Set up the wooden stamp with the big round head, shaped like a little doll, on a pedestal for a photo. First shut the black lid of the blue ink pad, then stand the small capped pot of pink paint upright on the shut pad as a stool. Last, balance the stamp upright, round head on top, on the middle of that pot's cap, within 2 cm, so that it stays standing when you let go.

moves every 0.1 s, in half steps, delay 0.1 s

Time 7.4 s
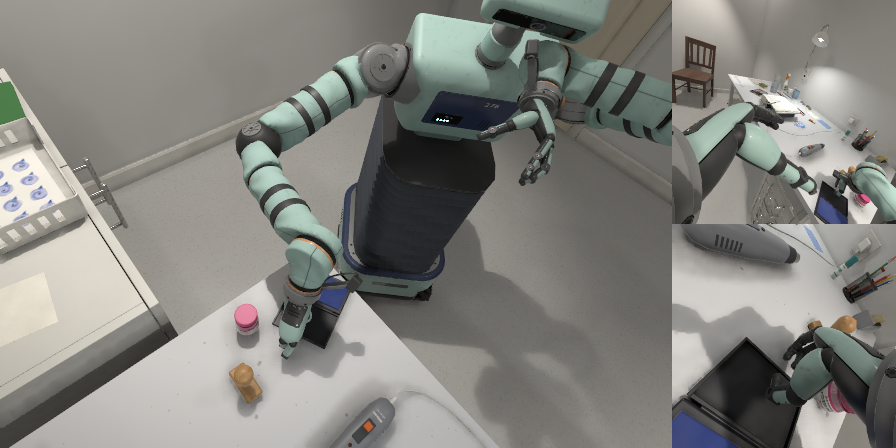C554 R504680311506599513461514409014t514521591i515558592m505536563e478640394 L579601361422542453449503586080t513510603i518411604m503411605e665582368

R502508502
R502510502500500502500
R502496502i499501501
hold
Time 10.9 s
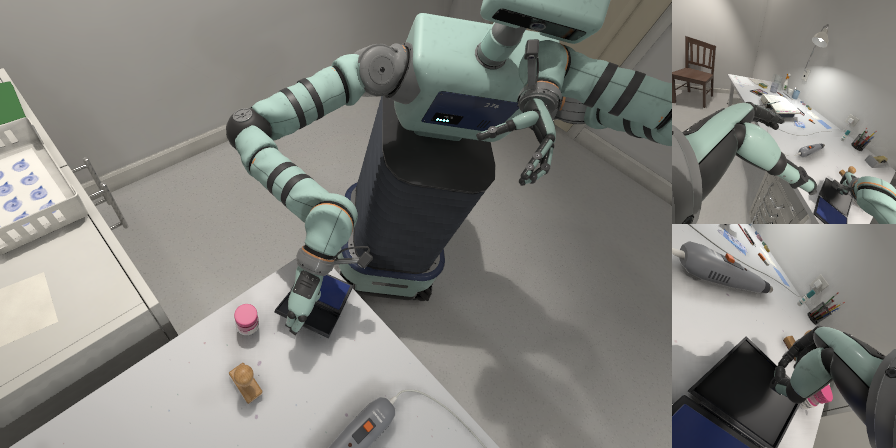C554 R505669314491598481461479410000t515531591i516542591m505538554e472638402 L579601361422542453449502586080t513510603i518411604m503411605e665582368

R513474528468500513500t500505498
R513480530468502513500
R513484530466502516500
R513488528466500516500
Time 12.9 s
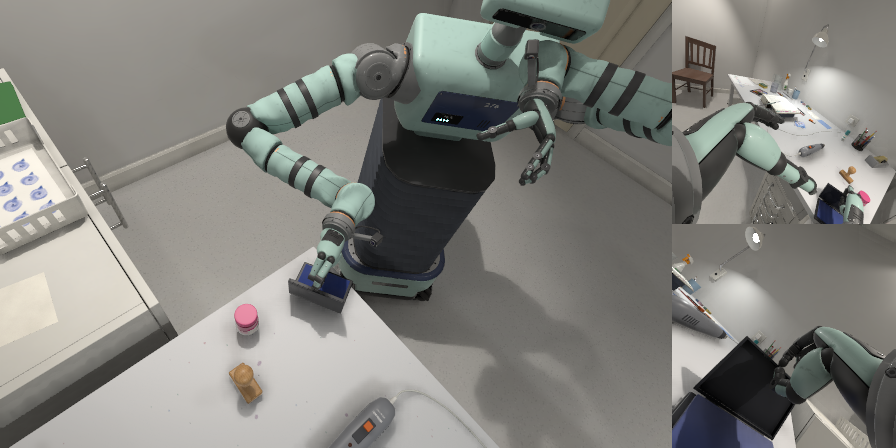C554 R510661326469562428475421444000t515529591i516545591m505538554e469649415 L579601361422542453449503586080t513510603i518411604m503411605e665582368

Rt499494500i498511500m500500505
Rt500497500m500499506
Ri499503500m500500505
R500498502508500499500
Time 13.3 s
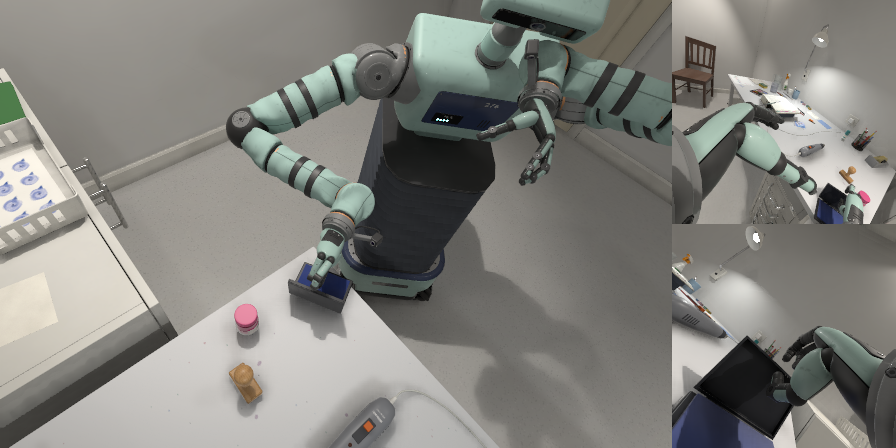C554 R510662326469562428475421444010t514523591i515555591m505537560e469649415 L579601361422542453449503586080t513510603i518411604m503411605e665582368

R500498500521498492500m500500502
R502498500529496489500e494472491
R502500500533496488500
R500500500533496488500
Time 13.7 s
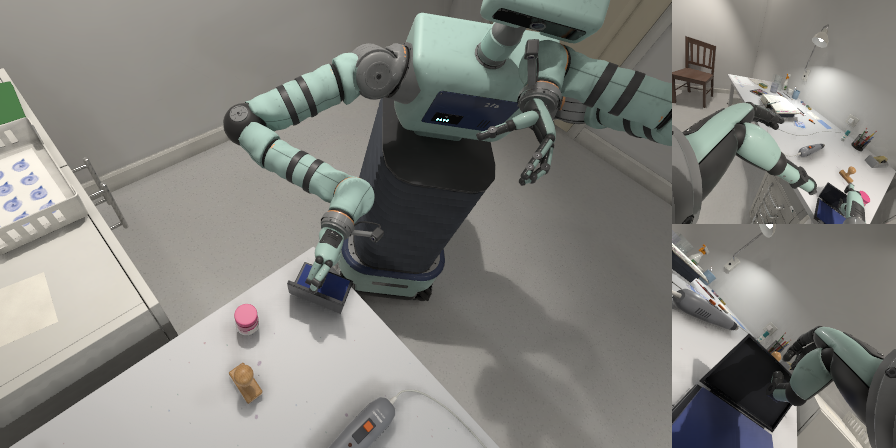C554 R510663326474574438472433431010t515523591i514556591m505536562e468646414 L579601361422542453449503586080t513510603i518411604m503411605e665582368

R500500500533496488500
R500500500533496488500
R502498500532496487500
R504500512517496493500e497480496
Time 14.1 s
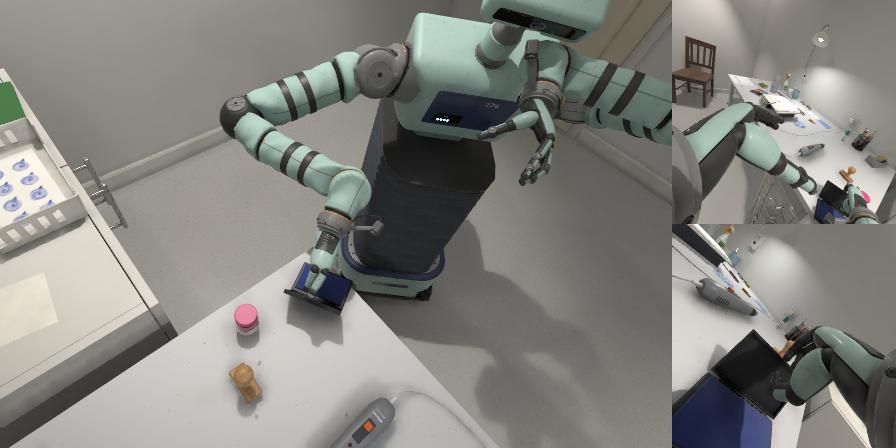C554 R510664326483589458469455416010t515523591i514556591m505536562e467640413 L579601361422542453449503586080t513510603i518411604m503411605e665582368

R512502533492498503500e494498513
R515506544475500508500
R515510544467500512500
R514512536464500514500t500498499i500502500
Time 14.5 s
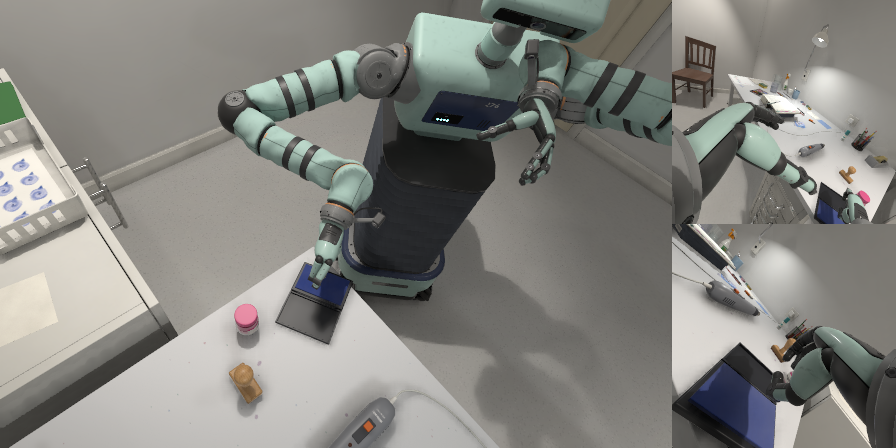C554 R512666333482585451471448420010t515523591i514556591m505536562e466639415 L579601361422542453449503586080t513510603i518411604m503411605e665582368

R513512526462500513500
R509510519469500509500t499496500i499503500
R506508513
R503508506504500499500t499496500i499504500
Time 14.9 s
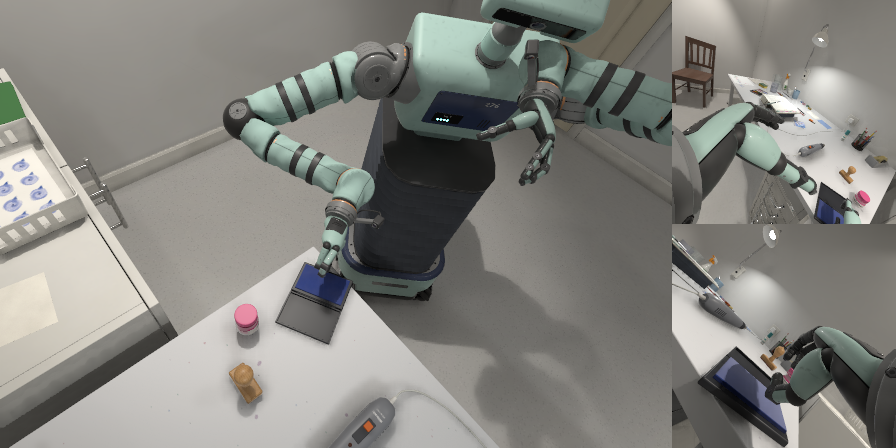C554 R514668337476570433476429434014t514521590i514558591m505536562e466648421 L579601361422542453449502586080t513510603i518411604m503411605e665582368

R502510500517500495500e498488490
R502514500527500491500i500502500e498482486
R500516500533500488500
R500516502535500488500
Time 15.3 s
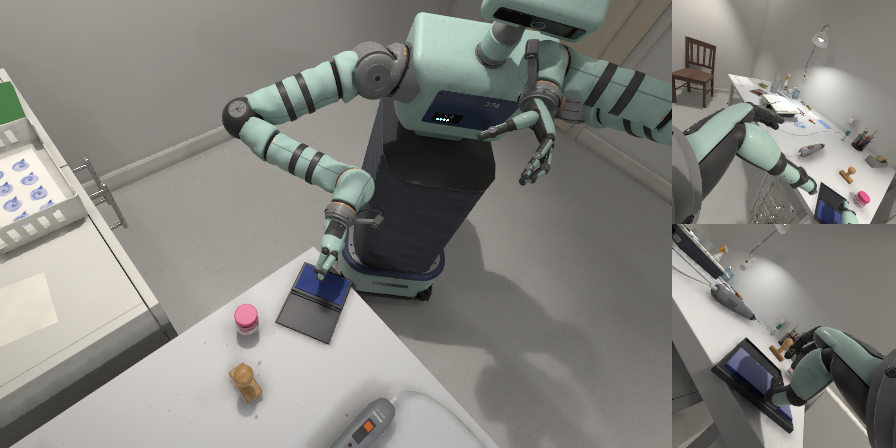C554 R514672338479581444473441424019t514518590i514561591m505537562e466647420 L579601361422542453449503586080t513510603i518411604m503411605e665582368

R503516504533500488500
R503512508525500492500
R504510512517500495500
R504510512512500496500t500499501
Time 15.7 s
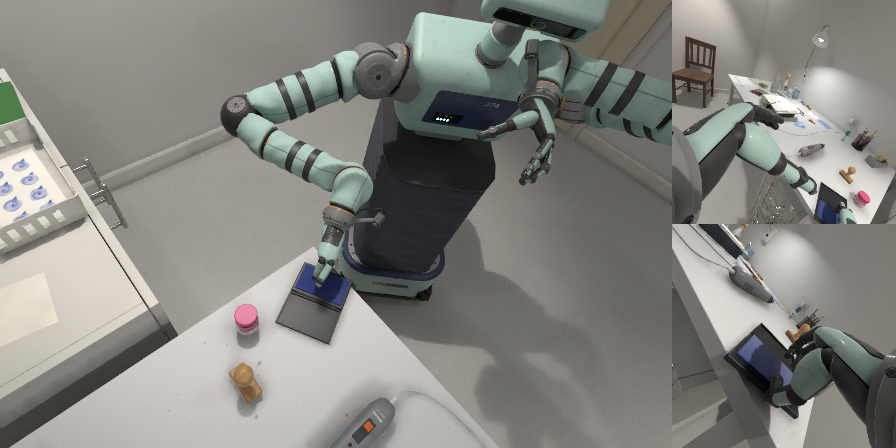C554 R515676339486592463469460414017t514519589i514561591m505537562e466644418 L579601361422542453449503586080t513510603i518411604m503411605e665582368

R504510510508500497500t500497502
R504510510506500499500t500495503
R503508508t500495503
R503506508t500495503
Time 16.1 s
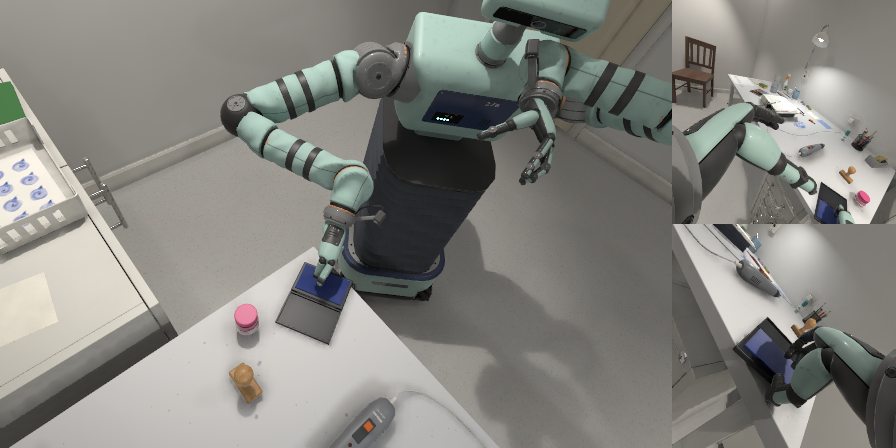C554 R516678341488594469468466411017t514520589i514561591m505537562e466643418 L579601361422542453449503586080t513510603i518411604m503411605e665582368

R504504510
R504496513t501495503
R507478515t501498501
R507462517t500501499e497480494
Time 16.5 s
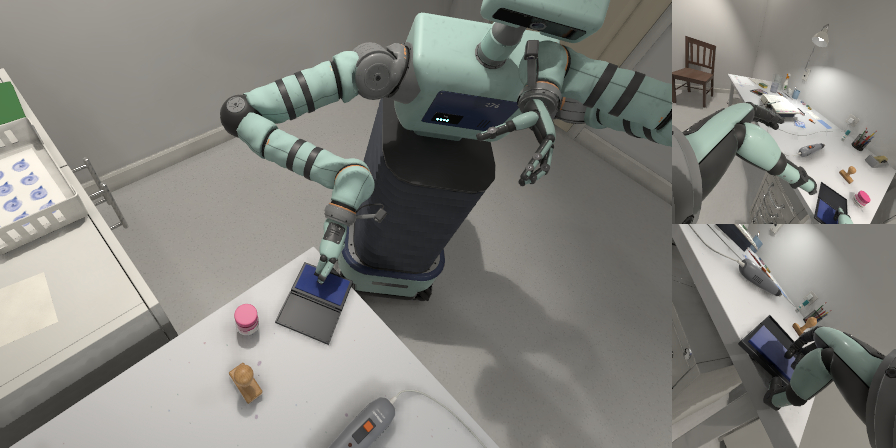C554 R516678343488594469469466411021t514516592i514561591m505537562e466644418 L579601361422542453449502586080t513510603i518411604m503411605e665583368

R506454513e496474490
R506456509
R505464507
R503474506
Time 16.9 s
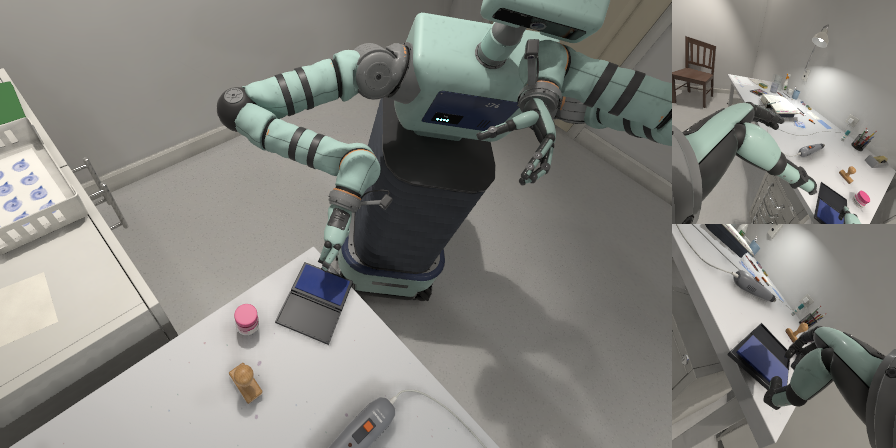C554 R517669346488594468469466411019t514517591i514561591m505537562e465639418 L579601361422542453449503586080t513510603i518411604m503411605e665582368

hold
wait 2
Rt500500501i500501502m500500501
Rt501496507i500507508m500501510
Rt501486513i501517513m499509527
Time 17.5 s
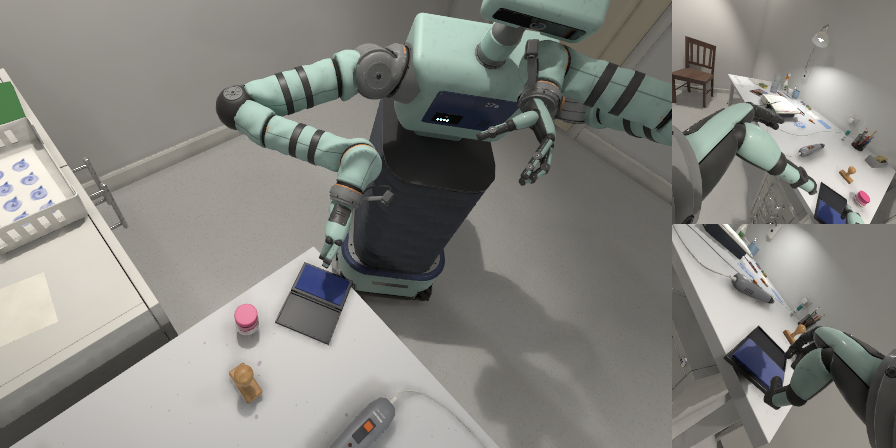C554 R517667346488594468469466411019t514517591i514562592m505536562e464637417 L579601361422542453449503586080t513510603i518411604m503411605e665582368

Rt499477512i502522511m498533539
Rt499477506i504517505m499550532
Rt499486500m500539516
Rt499493499i502504499m500523502
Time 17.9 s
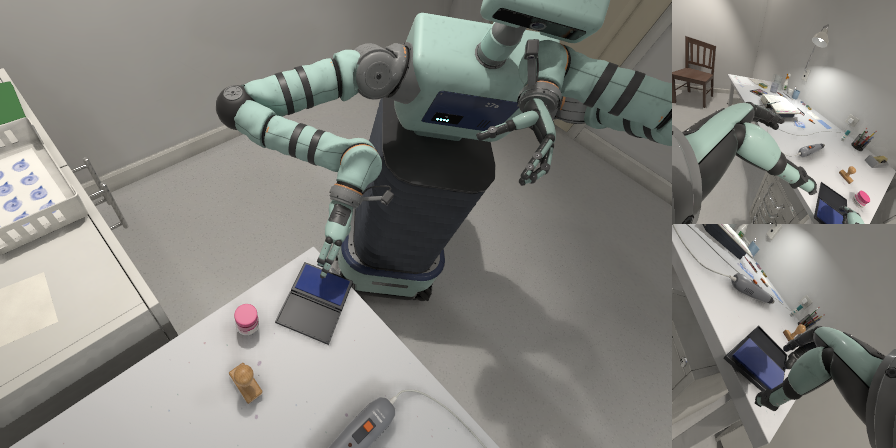C554 R517667346488594468469466411066t513496605i516585605m503564603e464637417 L579601361422542453449503586080t513510603i518411604m503411605e665582368

Rm500511499
hold
hold
Rm500501500
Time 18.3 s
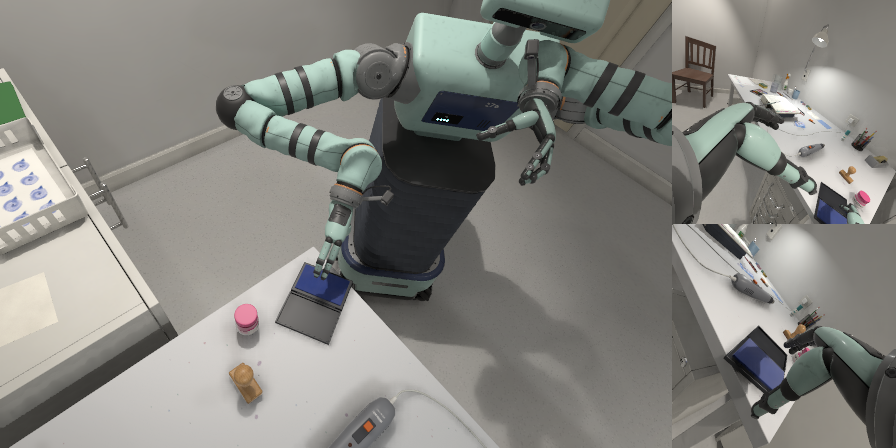C554 R517667346488594468469466411081t513489603i518589604m504589605e464637417 L579601361422542453449503586080t513510603i518411604m503411605e665582368

hold
Rm500498500
Ri498500500m500484498
Ri497500499m500460486
Ri496500499m501452466
Rm502465462
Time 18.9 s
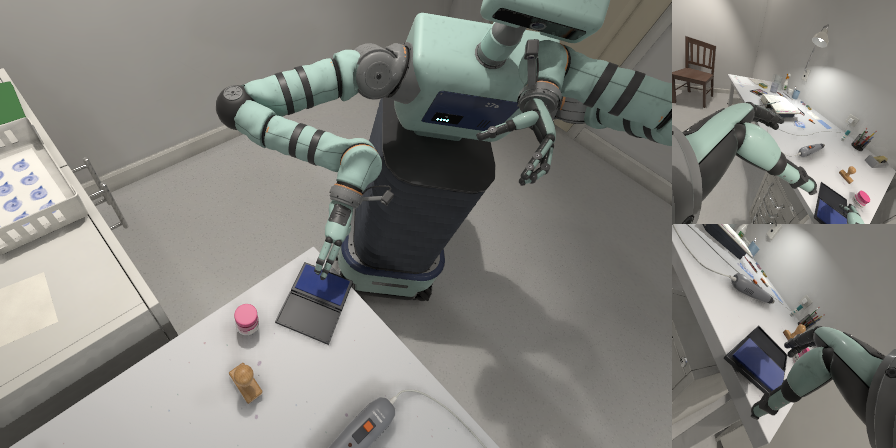C554 R517667346488594468469466411078t513489603i516589604m503571602e464637417 L579601361422542453449503586080t513510603i518411604m503411605e665582368

Rm501485471
Rm501497487
hold
hold
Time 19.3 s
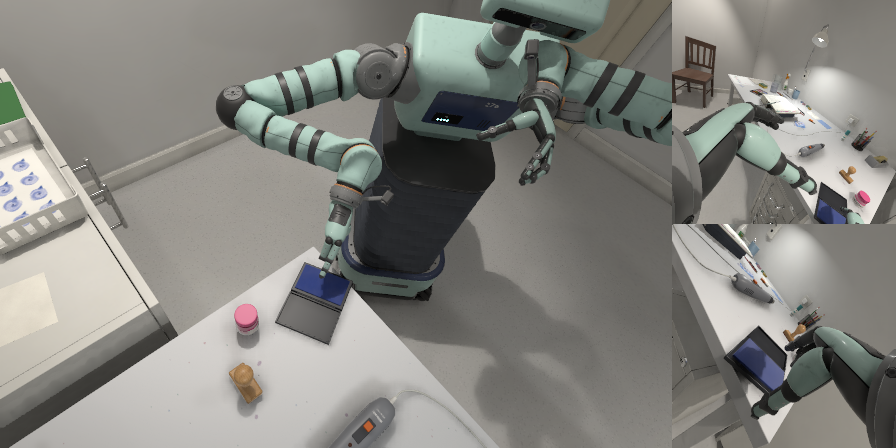C554 R517667346488594468469466411059t513489603i513586605m505537564e464637417 L579601361422542453449503586080t513510603i518411604m503411605e665582368

hold
R494498479508500497500t500508501i499497500
R487498456517500493500t500511498i499491495
R482498442523500490500t500515493i500489491
R479498435525500490500t500514487i500492488
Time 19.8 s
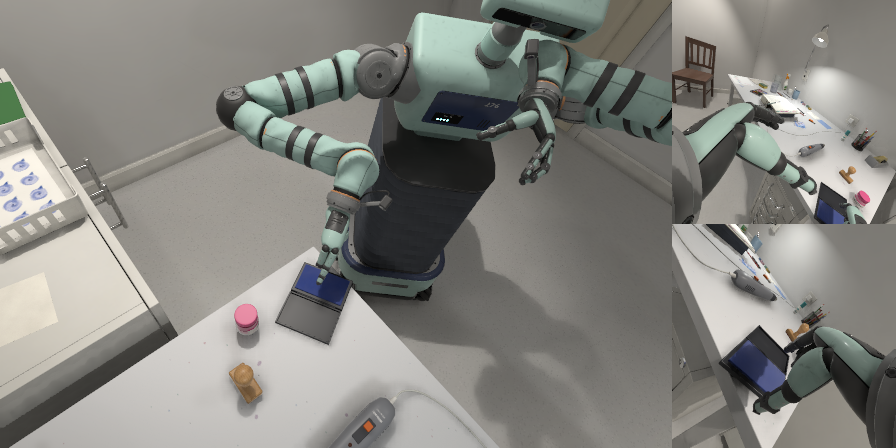C554 R516668341490596475468473409051t513496604i512581606m505537563e465637415 L579601361422542453449503586080t513510603i518411604m503411605e665582368

R478500431525500490500t500511489i500492489
R478502431527500489500t501510493i501490494
R482504438525500490500t501509497i501490497
R485508448523500492500t501506499
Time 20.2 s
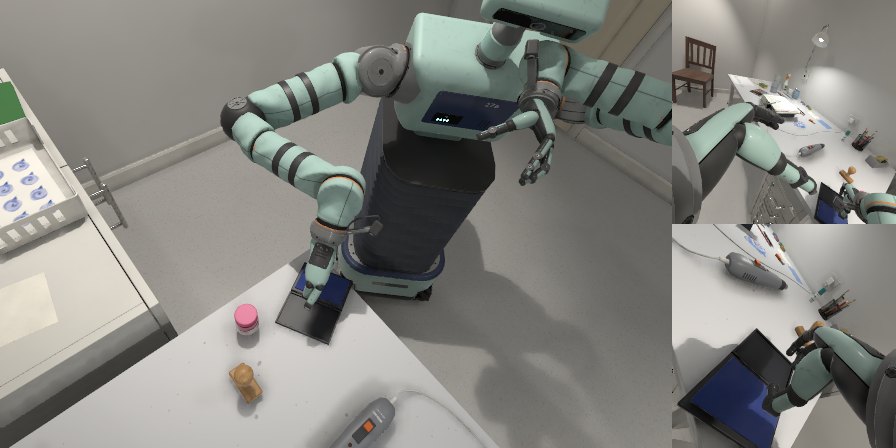C554 R511669326498600495466495406028t513511592i513567592m505537563e469637406 L579601361422542453449503586080t513510603i518411604m503411605e665582368

R486514454517500495500i501495500
R487518456512500496500t500501500i501496500
R490518467510500496500
R495514481508500497500t500502500
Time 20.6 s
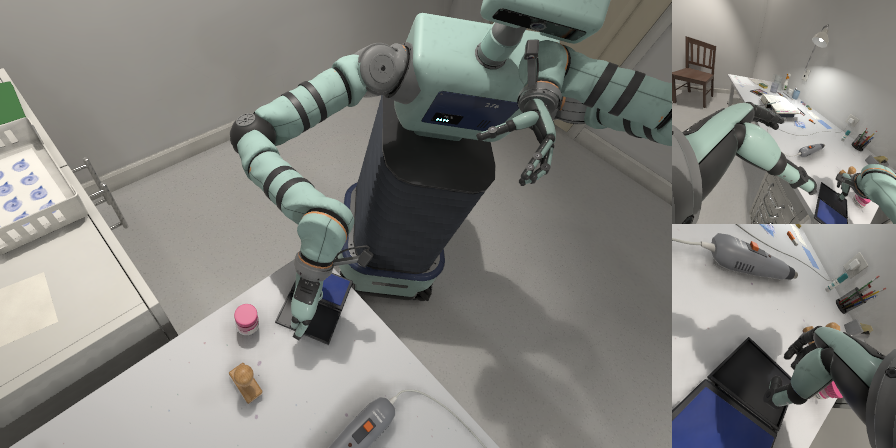C554 R507673316504599509466510406018t514517591i514559592m505537563e475639397 L579601361422542453449503586080t513510603i518411604m503411605e664582368

R496508490t500501500
R499504496t500503499i500495498m500500499
Rt500501500i499500500
Rt500503499i500498499
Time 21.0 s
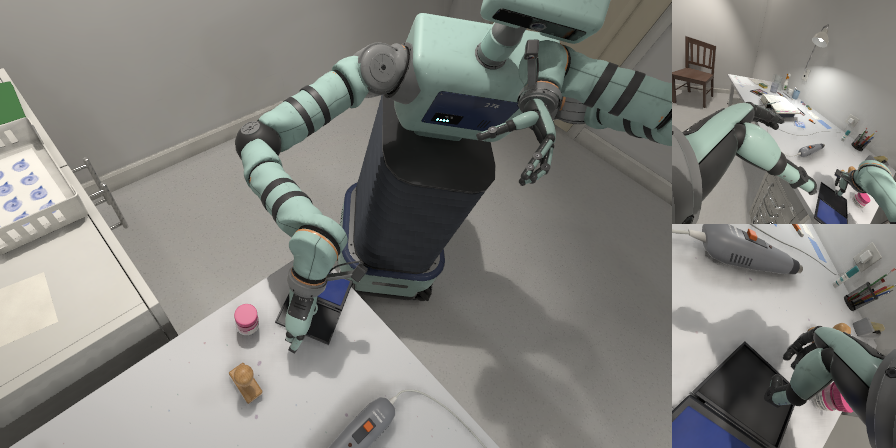C554 R506675312506599513466514407015t514519590i515557591m505537563e478640395 L579601361422542453449503586080t513510603i518411604m503411605e664582368

R500496502t500501500i499502501
Rm500500501
Ri500502501
Ri500501500
R502498502
R502504502
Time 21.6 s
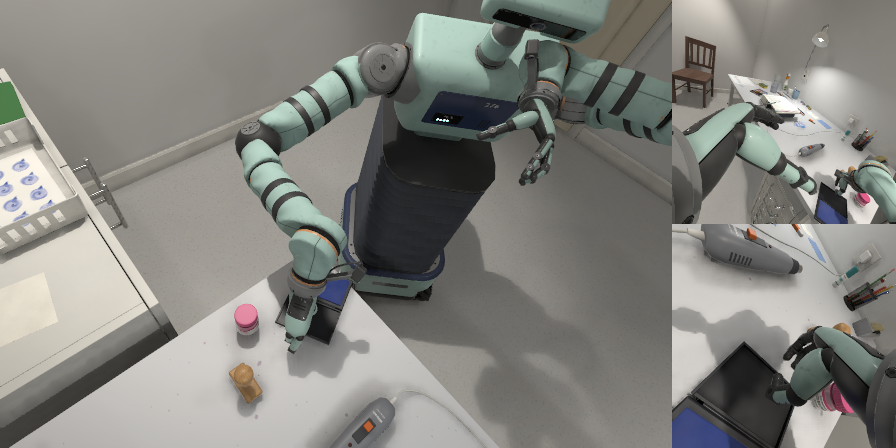C554 R506676312505599513466514407014t514521590i514558592m505537563e478640395 L579601361422542453449503586080t513510603i518411604m503411605e665582368

R503506504500500502500
R503506504
R502508502
R500508502
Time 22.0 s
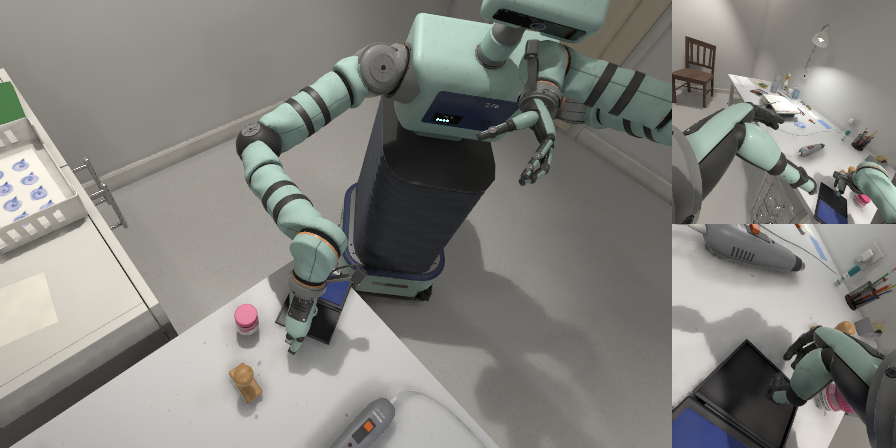C554 R506678312505599513466514407014t514521590i514558592m505537563e478641395 L579601361422542453449503586080t513510603i518411604m503411605e665582368

R500506502
R502506502
R502508502
R503508504
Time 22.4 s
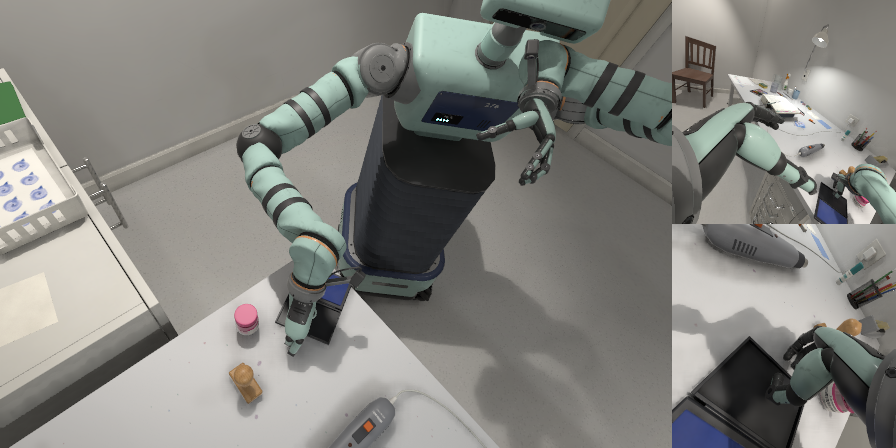C554 R506680312505599513466514407014t514521590i514558592m505537563e478642395 L579601361422542453449503586080t513510603i518411604m503411605e665582368

R503510504
R502496502
hold
Ri500500501
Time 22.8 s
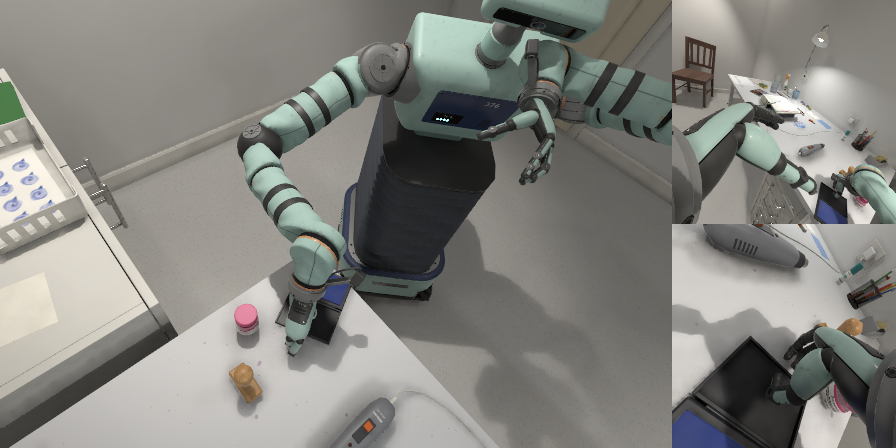C554 R506680312505599513466513407014t514521590i514558591m505537563e478643395 L579601361422542453449502586080t513510603i518411604m503411605e665582368

hold
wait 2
Rt501505500i501495500
hold
Ri500495500
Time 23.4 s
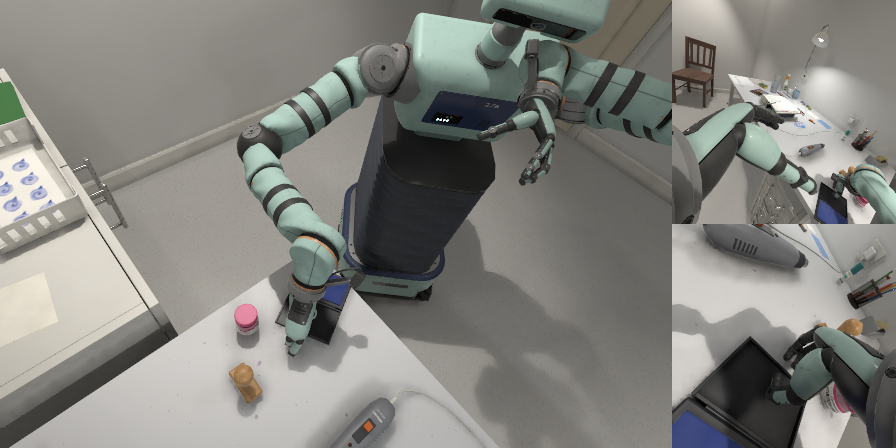C554 R506680312505599513466514407013t514522590i514557591m505537563e478642395 L579601361422542453449503586080t513510603i518411604m503411605e665582368

Ri500495500
R501496504t500501500i500495500
Rt500501500i501495500
Rt500502500i501495500
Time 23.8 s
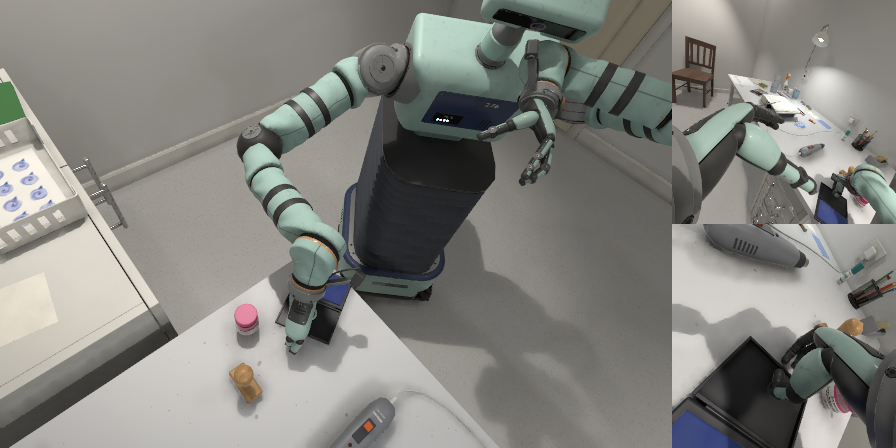C554 R506680312505599513466514407005t515526590i515550591m505537563e478643395 L579601361422542453449503586080t513510603i518411604m503411605e665582368

Rt500503500i501495500
Rt500504500i500495500
Rt500504500i500496500
R502496502t500504500
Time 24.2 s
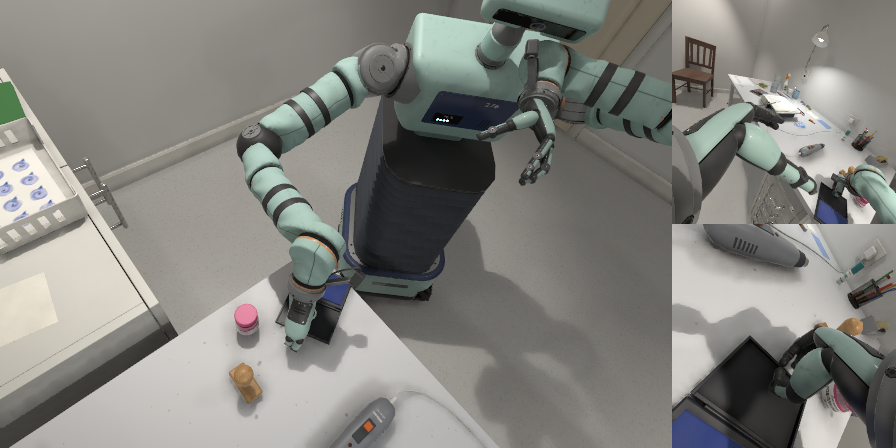C554 R506680313505599513466514407000t515529590i516545592m505537563e478642395 L579601361422542453449503586080t513510603i518411604m503411605e664582368

Rt500500499i500499500
Rt500502499i501497498m500500498
Rt500503498i501496497m500500497
Rt500504498i501495497
Rm500500497
Rm500500497
hold
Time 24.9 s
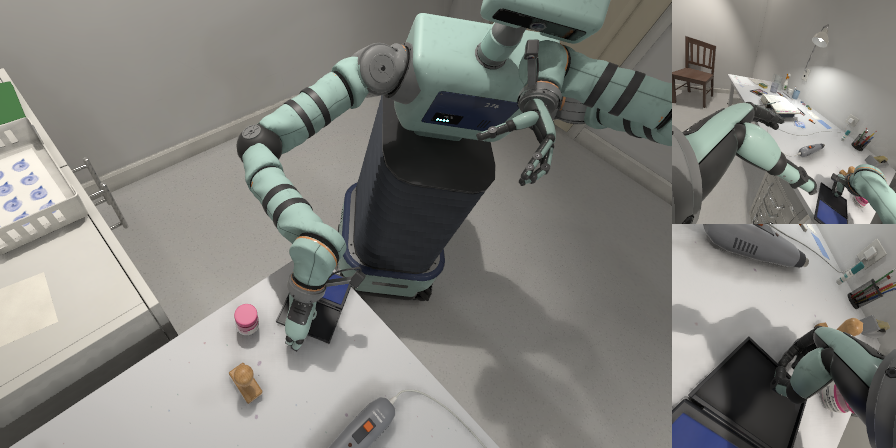C554 R506680312505599513466514407000t515531590i516543592m506537560e478643395 L579601361422542453449503586080t513510603i518411604m503411605e665582368

Rm500500497
R502494502498500500500
R502488502492500503500
R503480504487500506500m500500498
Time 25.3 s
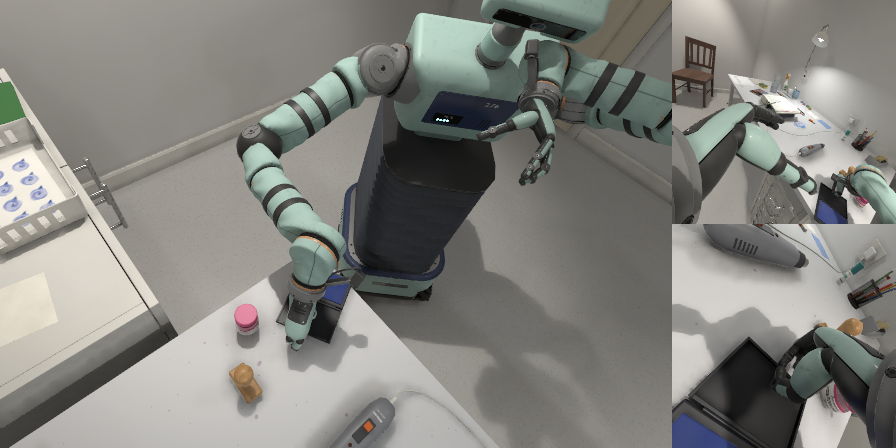C554 R506680312505599512466513407000t515531590i516543592m506537556e478643395 L579601361422542453449503586080t513510603i518411604m503411605e665582368

R503474506481500507500
R504466510479500508500
R506462511477500508500
R507462515473500509500
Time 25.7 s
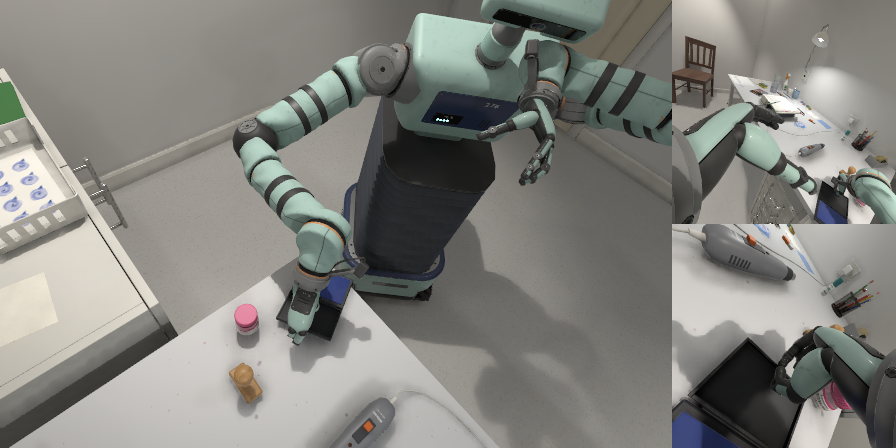C554 R506675313499600499466499406000t514531590i516542592m506537554e475642399 L579601361422542453449503586080t513510603i518411604m503411605e665582368

R507464519471500511500
R508464523469500511500
R511468527467500512500
R511472531467500512500
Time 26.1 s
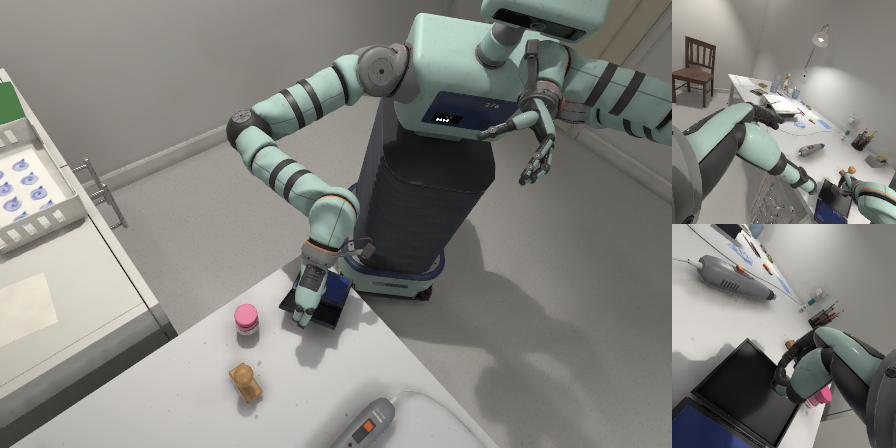C554 R507668316492597478467476409000t514530590i516542591m506537554e471641405 L579601361422542453449502586080t513510603i518411604m503411605e665582368

R513476530465500512500
R511482529464500514500
R511486529464500514500t501505498i500498499
R511490529464500512500
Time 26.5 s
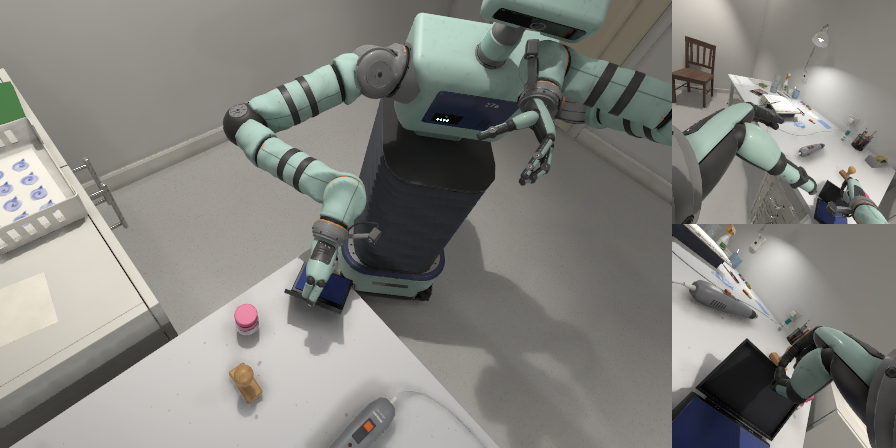C554 R509663321483587453471450419000t514530591i516541591m506537554e468644412 L579601361422542453449502586080t513510603i518411604m503411605e665582368

R511494527464502514500e501526520
R510496525466502514500
R510498525465500512500
R508500521469500511500
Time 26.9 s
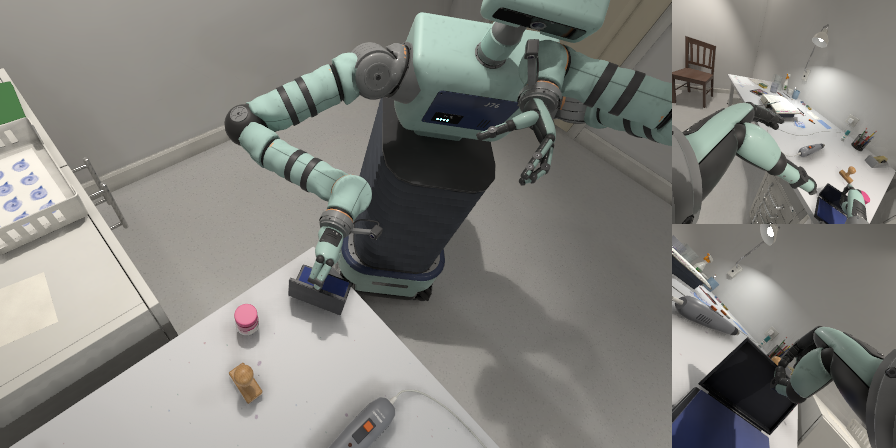C554 R511660326475569432476427436000t515531591i516541591m506537554e468649417 L579601361422542453449503586080t513510603i518411604m503411605e665582368

R507500517473500511500
R506500513481500507500t501505497
R505500507490500504500
R502498502
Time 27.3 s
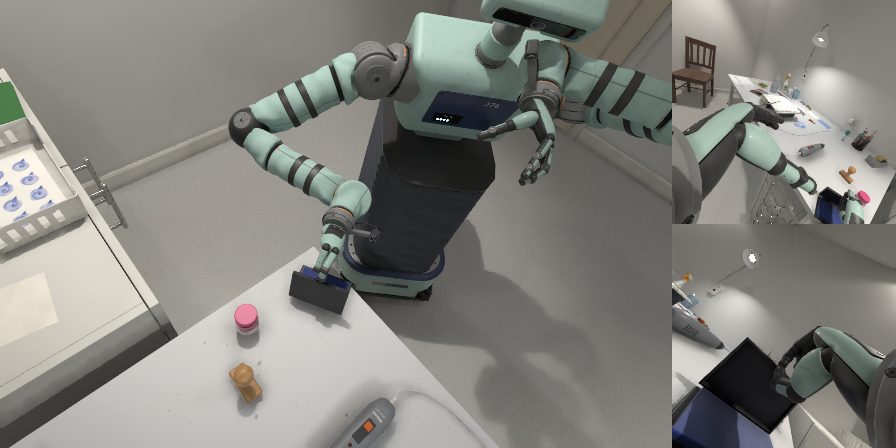C554 R512660329471552420482415451000t515531591i516541590m506537554e469654421 L579601361422542453449503586080t513510603i518411604m503411605e665582368

hold
hold
hold
Rt501504498i500498500
Rt500501499i500499500
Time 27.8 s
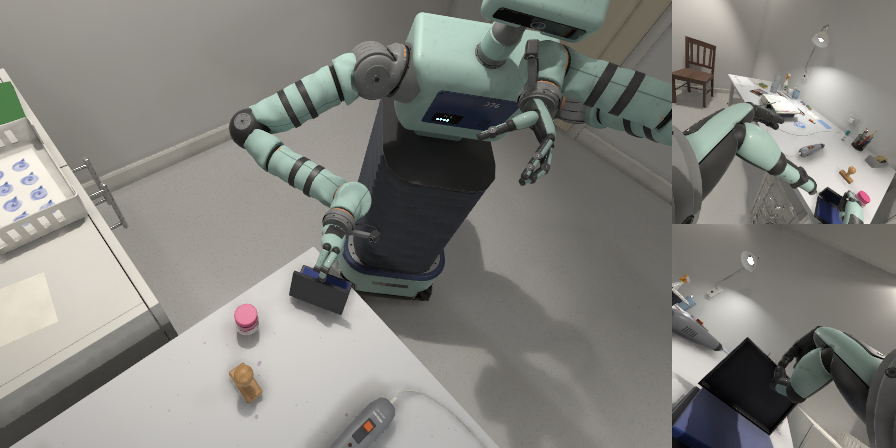C554 R512661329470551419483414452000t515531591i516541590m506537554e469654421 L579601361422542453449503586080t513510603i518411604m503411605e665582368

Rt500499500i500501500
Rt500499500
Rt500498500i500503500
Rt500497500
